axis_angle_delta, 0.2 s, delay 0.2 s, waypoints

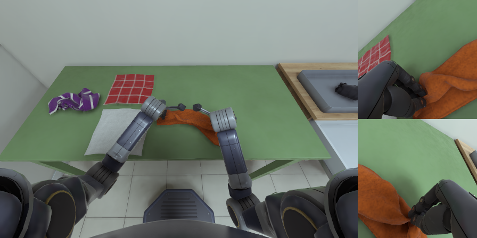R 441 -184 851, 0 0 -100, 84 -55 0, 0, tips 13 43 124, 22 48 125, 5 53 126, -12 47 122, -28 49 109. L 517 80 825, 0 0 -100, -100 -7 0, 0, tips 15 -38 125, 22 -52 126, 4 -50 125, -13 -47 122, -28 -49 110. Base. Head 0 56. Camera 104 0 1411, 56 0 -83, 0 -100 0

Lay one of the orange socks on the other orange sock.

right position: -3.6 -1.4 -2.6; rotation: -0.10 -0.01 -1.00 4.5; thumb: 0.6 3.3 -1.8; index: -0.4 -1.8 -0.9; middle: 0.0 -1.1 -0.5; ring: 0.0 0.0 0.0; little: 0.0 0.0 0.0
left position: -0.1 -0.1 0.0; rotation: 0.09 0.04 -0.99 0.5; thumb: 0.5 -3.7 -1.9; index: -0.3 2.1 -1.0; middle: 0.1 0.9 -0.5; little: 0.0 0.0 0.0
base: 0.0 0.0 0.0
